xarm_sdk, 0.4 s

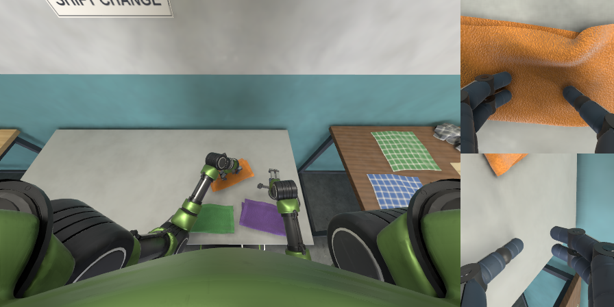R 399 -219 893, 78 -8 -61, 61 -6 79, 32, tips 0 -25 146, 12 23 146, -12 24 147. L 437 -4 822, 0 0 -100, 37 -93 0, 60, tips 0 39 145, 12 -38 146, -12 -38 146. Base. Head 0 60. Camera 98 -1 1657, 50 0 -87, 0 -100 0
right.set_servo_cartesian([399.3, -219.4, 892.5, 127.9, 0.1, 84.0])
right.set_gripper_position(213)
right.move_thumb(0.0, -25.0, 145.5)
right.move_index(11.5, 23.4, 146.4)
right.move_middle(-11.5, 23.9, 146.7)
left.set_servo_cartesian([437.0, -4.2, 822.2, 179.9, 0.1, 22.0])
left.set_gripper_position(401)
left.move_thumb(0.0, 39.0, 145.5)
left.move_index(11.5, -37.7, 146.4)
left.move_middle(-11.5, -37.6, 146.3)
base.move(0.0, 0.0, 0.0)
head.move(0.0, 60.0)

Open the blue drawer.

right.set_servo_cartesian([399.5, -219.3, 892.4, 127.9, 0.1, 84.0])
right.set_gripper_position(217)
right.move_thumb(0.0, -24.7, 144.9)
right.move_index(11.5, 23.8, 147.1)
right.move_middle(-11.5, 24.7, 146.3)
left.set_servo_cartesian([437.6, -4.4, 819.5, 179.9, 0.1, 22.0])
left.set_gripper_position(330)
left.move_thumb(0.0, 32.8, 145.5)
left.move_index(11.5, -31.6, 146.4)
left.move_middle(-11.5, -31.5, 146.3)
base.move(0.1, 0.1, 0.0)
